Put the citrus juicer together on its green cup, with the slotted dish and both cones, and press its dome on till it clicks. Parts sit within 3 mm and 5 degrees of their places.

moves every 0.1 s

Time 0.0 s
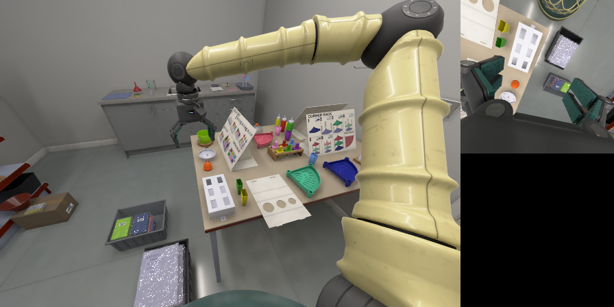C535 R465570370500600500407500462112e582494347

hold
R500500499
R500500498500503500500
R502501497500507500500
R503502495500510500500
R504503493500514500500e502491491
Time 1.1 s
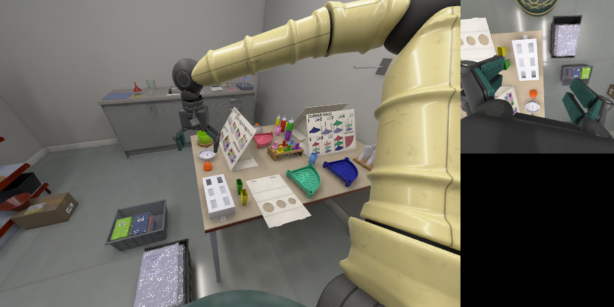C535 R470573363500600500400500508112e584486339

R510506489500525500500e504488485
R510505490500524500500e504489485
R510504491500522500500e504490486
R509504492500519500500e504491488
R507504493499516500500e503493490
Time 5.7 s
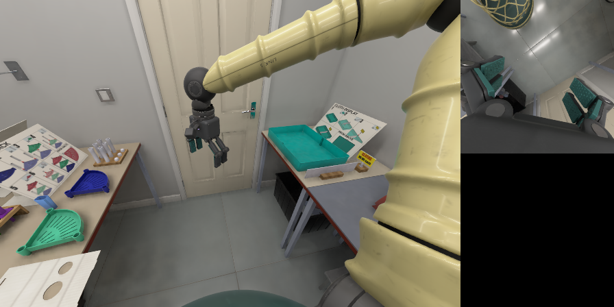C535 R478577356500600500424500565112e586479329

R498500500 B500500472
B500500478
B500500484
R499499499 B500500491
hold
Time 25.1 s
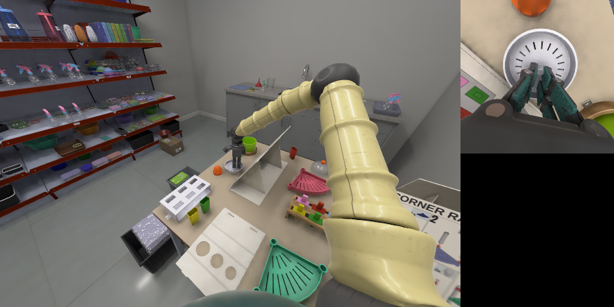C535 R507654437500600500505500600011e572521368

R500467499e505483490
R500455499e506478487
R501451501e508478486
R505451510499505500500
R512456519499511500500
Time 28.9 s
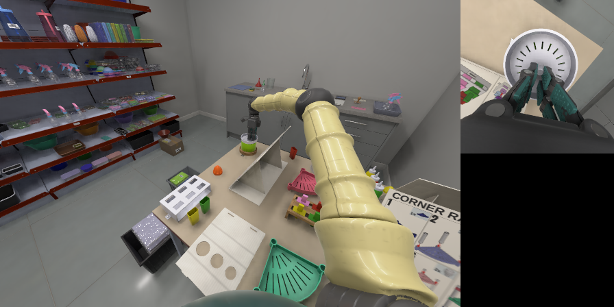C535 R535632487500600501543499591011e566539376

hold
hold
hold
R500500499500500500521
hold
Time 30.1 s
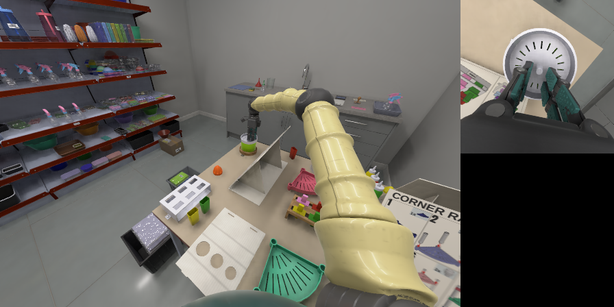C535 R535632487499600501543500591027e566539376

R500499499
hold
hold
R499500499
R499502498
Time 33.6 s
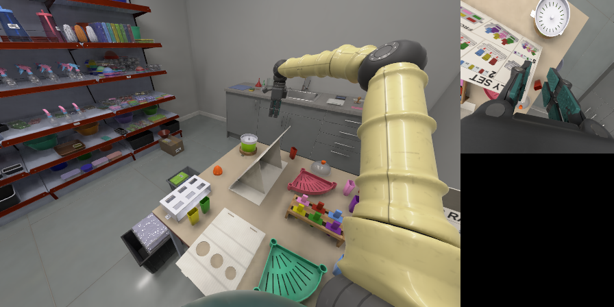C535 R563580470500600501542500591032e593509354

R506490495
hold
hold
hold
B500500499
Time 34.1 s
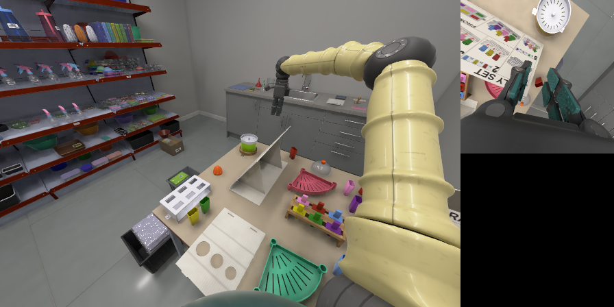C535 R565578469500600500542500591032e594508352

B500500493
B500500481
R501499499500501500500 B500500467
R503499498 B500500455
B500500445
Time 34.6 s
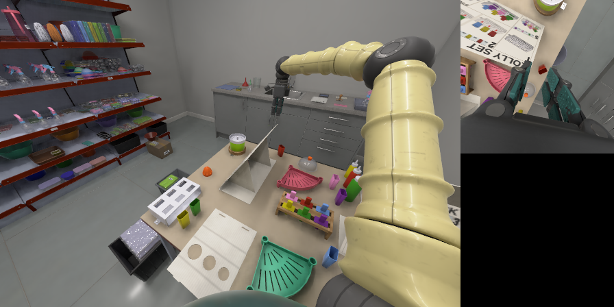C535 R565578469500600500543500590032e594508352

R501499499 B500500437
R501499499 B500500431
B500500427
B500500427
B500500429
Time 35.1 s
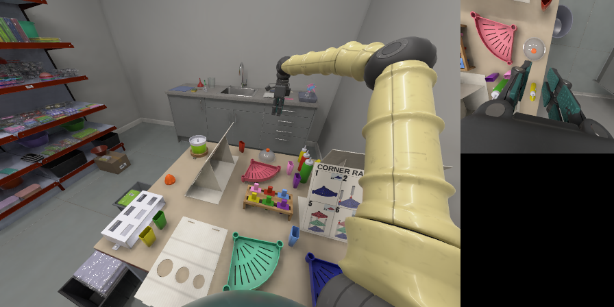C535 R565578469500600500543500590032e595508352

B500500435
B500500443
B500500452
R497499500 B500500464
B500500477
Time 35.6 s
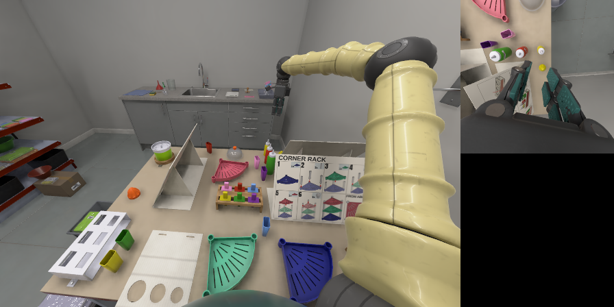C535 R565578469500600500543500590032e594508352

R496499500
R495499500
hold
hold
R501500499
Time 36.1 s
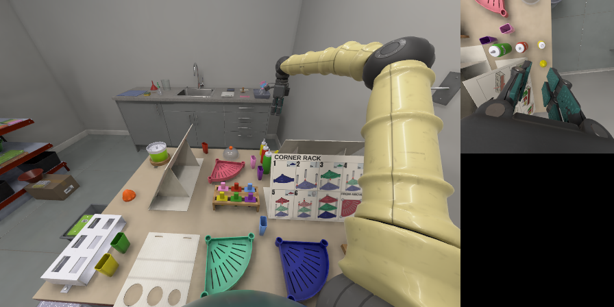C535 R564578469500600500543500590032e594508353

hold
hold
hold
hold
hold
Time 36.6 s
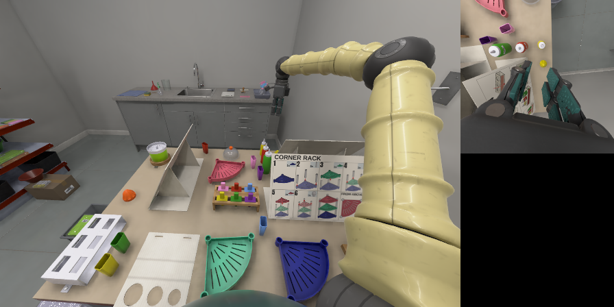C535 R564578469500600500543500590032e594508353

R507511502500508500536
R515525505500515500500
R522535508500518500500
R525540510500518500500
R523542509500518500500
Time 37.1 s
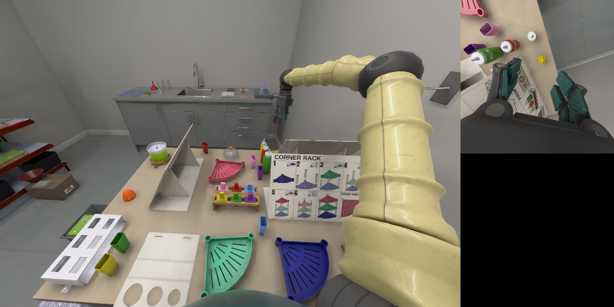C535 R575595473500600499567501574068e596514356

R520544507501518500500e502517509
R516546505501518500500e501516508
R512547504501518500500e500517509
R507548503501518500500
R503548501500518500500
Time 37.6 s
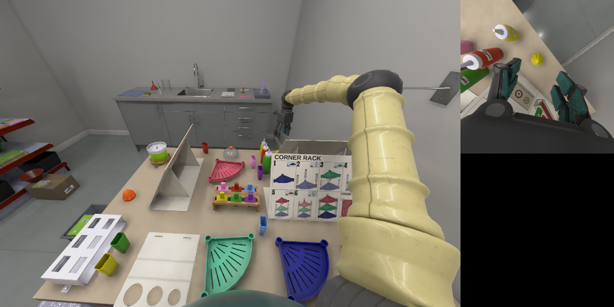C535 R582618475500600500587500549068e596524361

R500543499500518500500
R499537499501517500500
R499530499501517500500e503515505
R499523499500517500500e503514504
R500514499500510500500
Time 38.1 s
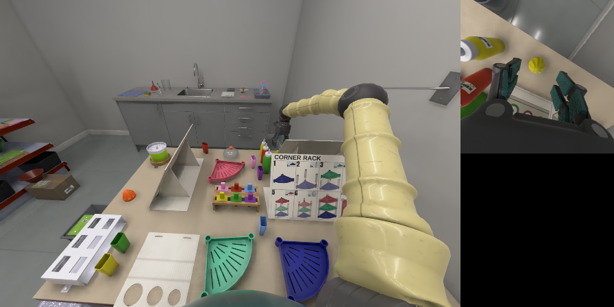C535 R582638475500600499599500517068e596534365

R499506500
R499501499501500500500
R499500499
hold
hold
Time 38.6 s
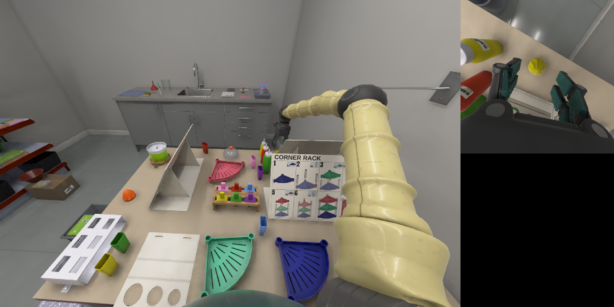C535 R582641475500600500599500515068e596534365

hold
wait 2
R499510499
R499520499
R499525499
R499523500
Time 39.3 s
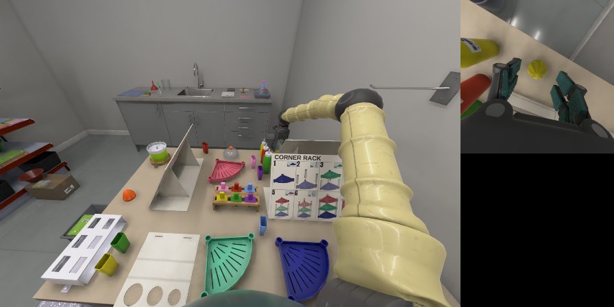C535 R582648475500600500599500515068e595538367

R500521499
R500516499
R499511500
R499506500
hold
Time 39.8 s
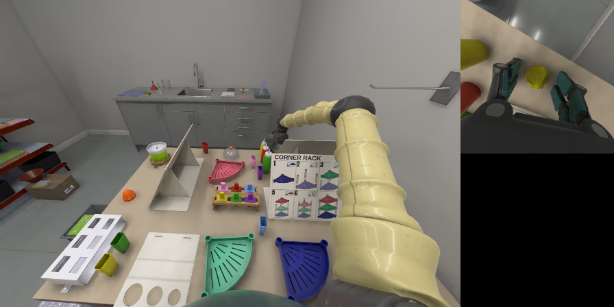C535 R582656475500600500599500515068e595543369

hold
R500499499500500500468
hold
R499499500
hold
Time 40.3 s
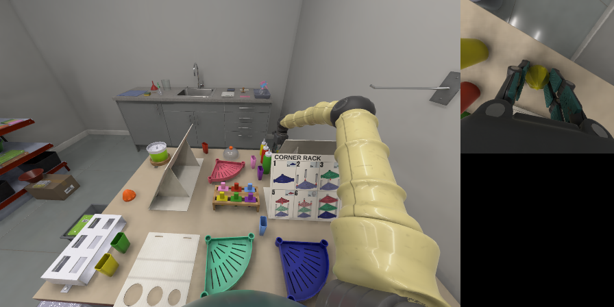C535 R582657475500600500599500515040e595543369

hold
hold
R500499499500500500495
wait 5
R499483500e498489497
R499466499
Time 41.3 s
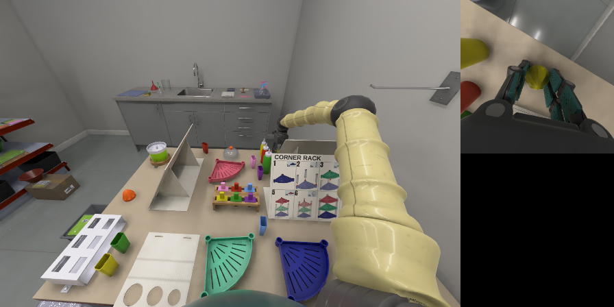C535 R582654475500600500599500515040e595541368

R499452498
R498447498
R496444500
R494445500e496474491
R490445499
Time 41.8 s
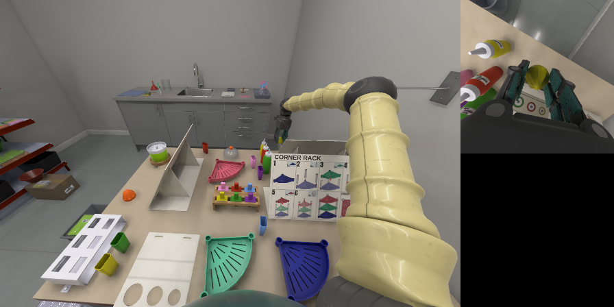C535 R580626475499600500599500515040e596527362

R486445498
R484446498
R483448499
R482449499e486479494
R481450498
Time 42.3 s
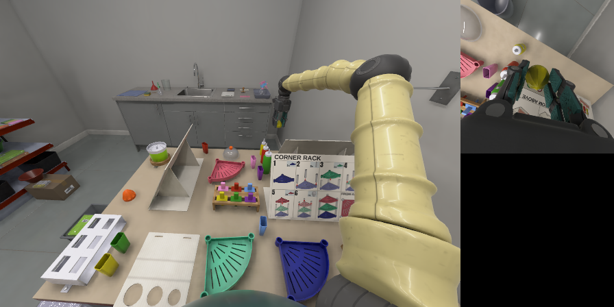C535 R573600475500600500599500515040e592515358

R482454498
R485461499
R488470499
R491477499
R494487499
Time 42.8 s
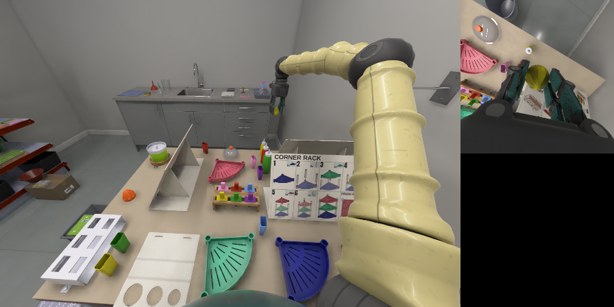C535 R565577474500600500599500515040e587508356

hold
R500500500
hold
hold
hold
hold
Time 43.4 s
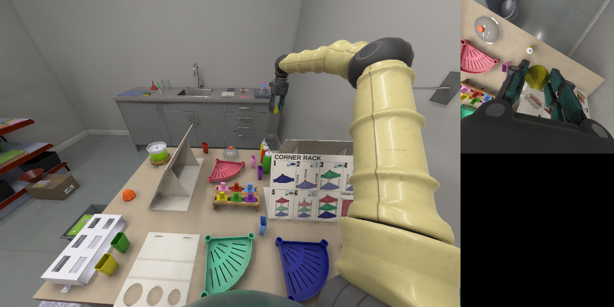C535 R564576474500600500599500515040e586508356

R499499499
hold
hold
B500500503
B500500514
B500500529
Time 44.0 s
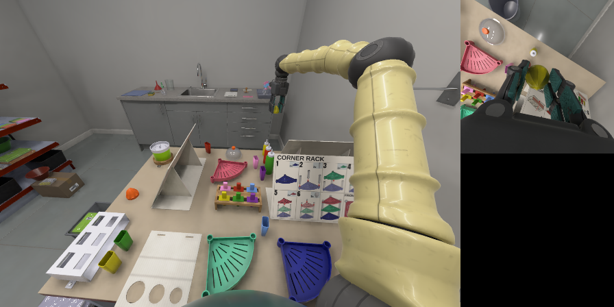C535 R564576474499600500599501515040e588508355

R495499500 B500500542
R494499500 B500500553
B500500562
R497498499 B500500568
B500500571
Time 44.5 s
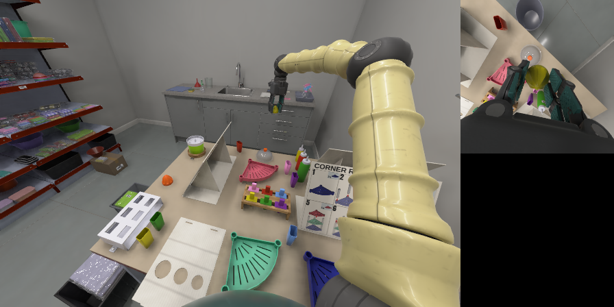C535 R563576474500600500599500515040e590508354

R499499500 B500500569
B500500564
R500499499 B500500556
B500500546
R501498498 B500500533
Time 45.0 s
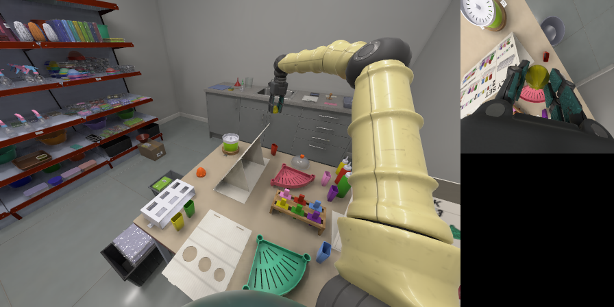C535 R563576474500600500599500515040e588508355

R502499498 B500500518
R503499499
R503499499
hold
hold
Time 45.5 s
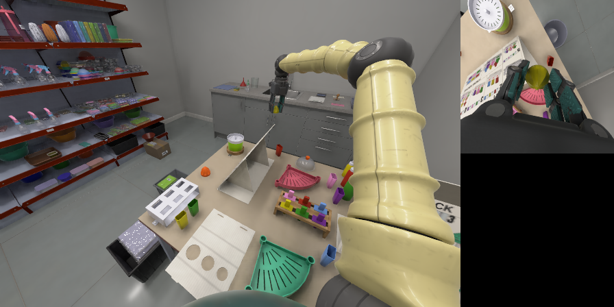C535 R564576474500600500599500515040e586508356

R499499499
hold
hold
hold
hold
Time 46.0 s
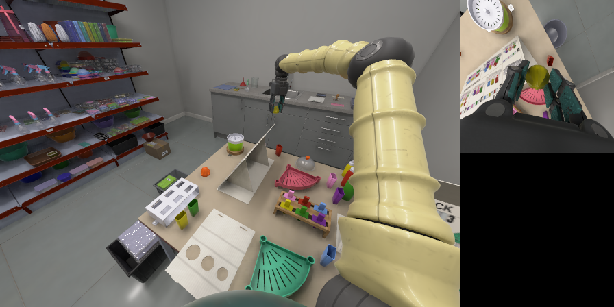C535 R564576474500600500599500515040e586508356

R487507503
R475516506
R465524510
R460527511e480516516
R459528510e482520517
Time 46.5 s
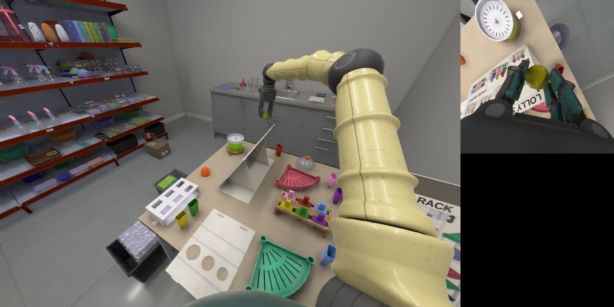C535 R551586478500600499599500515040e578513362

R459528510
R459528511
R458527511
R458528511
R458528511e472525515
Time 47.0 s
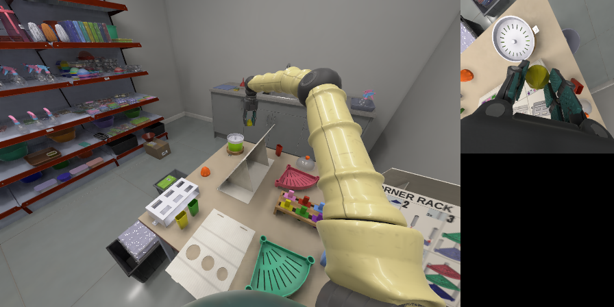C535 R526603485500600500599500515040e563524371

R460529511e475530515
R462529511
R468529509
R473527507
R481523504
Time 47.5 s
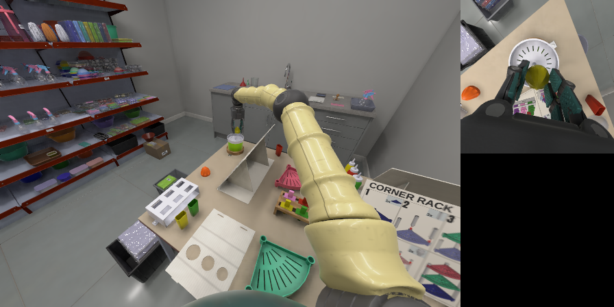C535 R509618489500600500599500515040e548540377

R489520503
R495513501
R498506500
R500501499
R500501499
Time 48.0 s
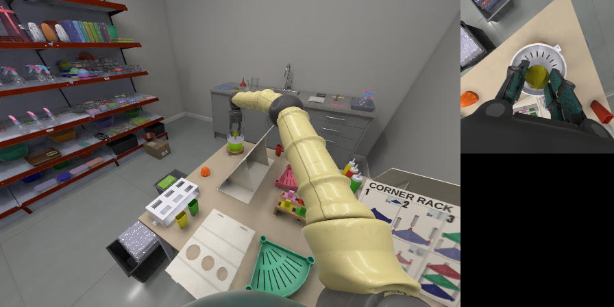C535 R505625490500600500599500515040e545545379

hold
hold
hold
hold
R501506498
R502514498
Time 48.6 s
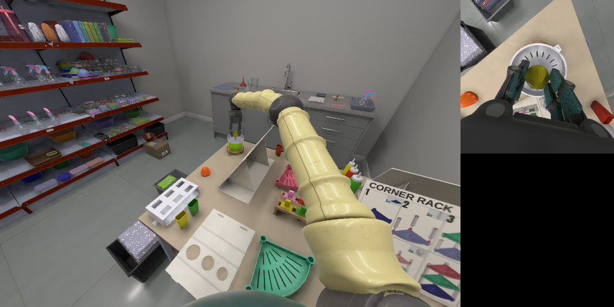C535 R505625490500600500599500515040e546545379

R501516498
R500513499
R499509499
R499504499
R500501500
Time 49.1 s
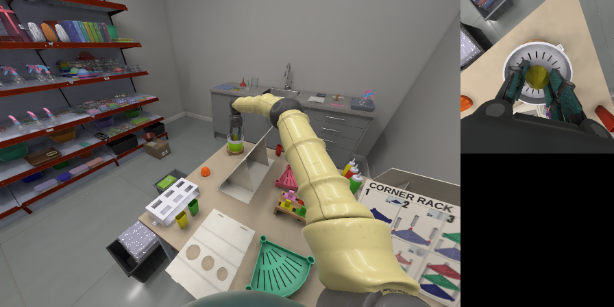C535 R506633490500600500599500515040e547548379

R500500500
hold
hold
hold
R499501499
R499503499
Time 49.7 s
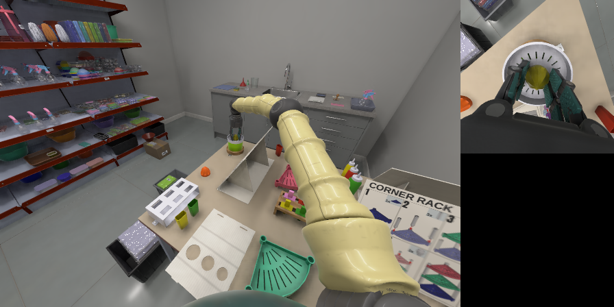C535 R506633490500600500599500515040e546548379

R500499500
hold
hold
R499500499
hold
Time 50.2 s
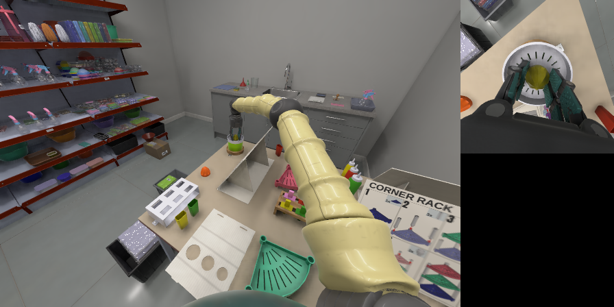C535 R506633490500600500599500515040e546548379

hold
R500499499500500500514
hold
hold
R499499500
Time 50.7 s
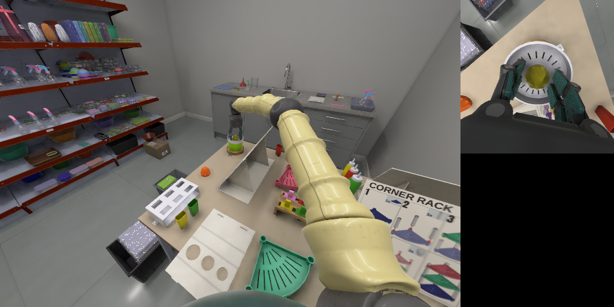C535 R506633490500600500599500515054e547548379

hold
hold
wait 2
R500485499
R498471497500500500530
R491464488
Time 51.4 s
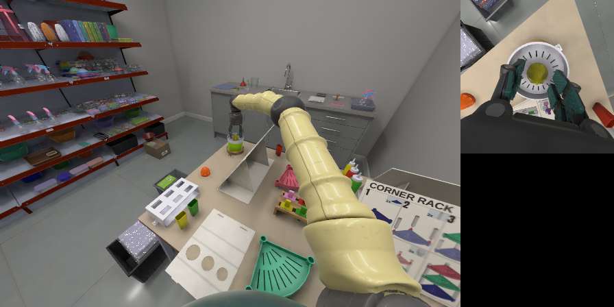C535 R506627489500600500599500515054e547544378

R483468477
R476478467
R472490461
R470499460e503469487
R469503460
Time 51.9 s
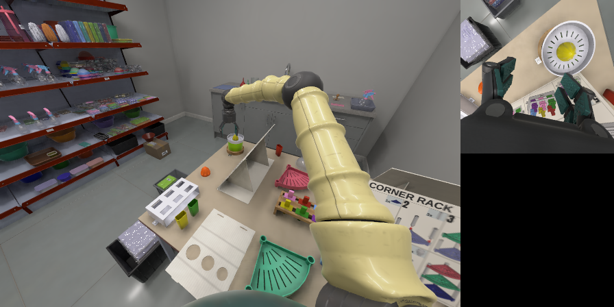C535 R493617472500600501599500515084e552525372

R468504459
R470504459
R470505459
R470505460
R469506460
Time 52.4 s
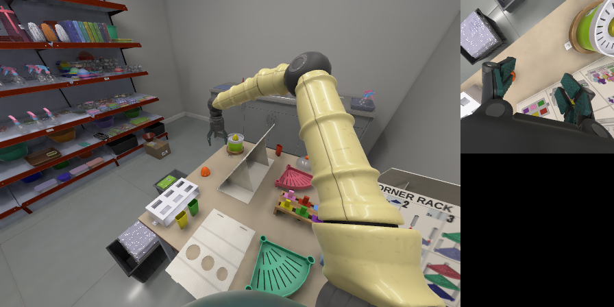C535 R476620449500600501599500515084e550514366

R470508460e486485492
R471511461
R472515463
R477521470
R483524478
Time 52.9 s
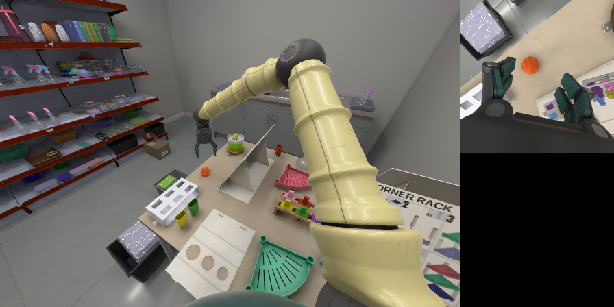C535 R462627430500600501599500515084e542508364

R490524486
R495521492
R498513497
R499506499
R500503500
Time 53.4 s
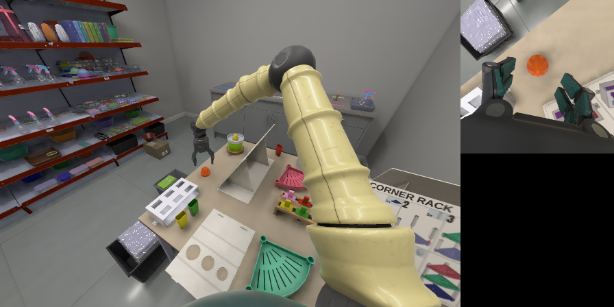C535 R458637425500600500599500515084e538512365

hold
hold
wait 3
R500500500
R500501500
hold
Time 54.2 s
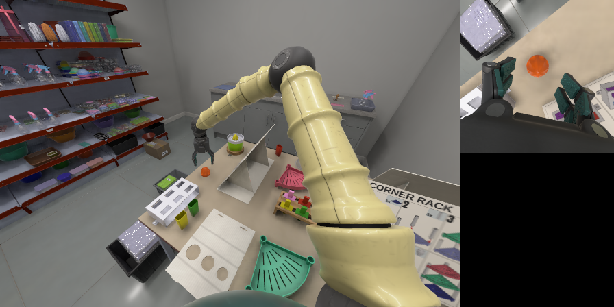C535 R458638425500600500599500515084e538512365

R500500500
hold
hold
R501512499
R501524499e493510505
R501530499e491513506
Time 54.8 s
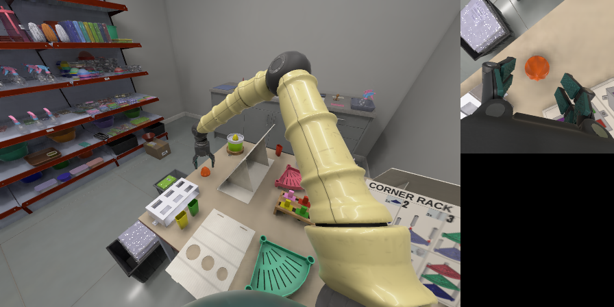C535 R459645425500600500599500515084e537514366

R500528500e492513506
R501525499
R500520500
R500514499
R499507499
